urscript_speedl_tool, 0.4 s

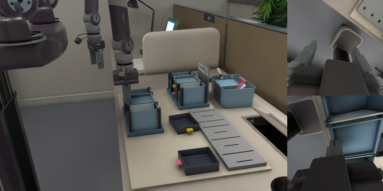R -88 423 977, 0 100 0, 99 0 15, 2. L -254 357 1301, -1 100 -1, 49 -1 -87, 94. Base. Camera 534, -2 39 92, 100 5 0

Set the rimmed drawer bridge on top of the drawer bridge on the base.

speedl(in_tool([0.001, 0.001, 0.000, 0.00, 0.00, 0.00]), a=5) # right
rq_move(200) # right
speedl(in_tool([0.000, 0.000, 0.000, 0.00, 0.00, 0.00]), a=5) # left
rq_move(0) # left
set_base([0.000, 0.000, 0.000])
